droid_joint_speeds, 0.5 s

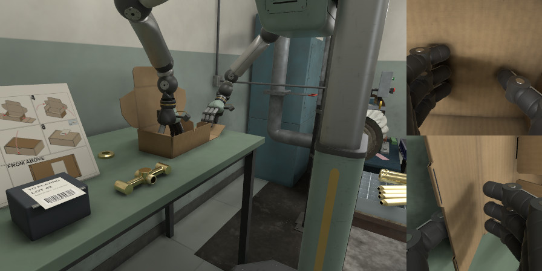R joints 64 50 -117 70 -20 40 30, 484 -254 32, -2 72 -70, -1 70 72, 20, tips 0 -20 145, 23 18 147, 0 18 147, -23 18 146. L joints 73 12 -117 78 -57 -10 68, 478 57 20, -1 0 -100, -1 100 0, 49, tips 0 34 145, 23 -33 147, 0 -33 147, -23 -32 146. Torso joints 887. Base. Camera -155 791 336, 52 -81 -28, -84 -55 2

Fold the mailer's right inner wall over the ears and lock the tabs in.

[0.00, 0.00, 0.00, 0.00, 0.00, 0.00, 0.00, 0.93, 0.000, 0.010, 0.000, 0.000, -0.009, -0.001, 0.000, -0.013, 0.000, 0.000, -0.009, -0.001, 0.00, 0.00, 0.00, 0.00, 0.00, 0.00, 0.00, 0.56, 0.000, 0.003, 0.000, 0.000, 0.000, 0.000, 0.000, 0.000, 0.000, 0.000, -0.002, 0.000, 0.000, 0.000, 0.000, 0.000]
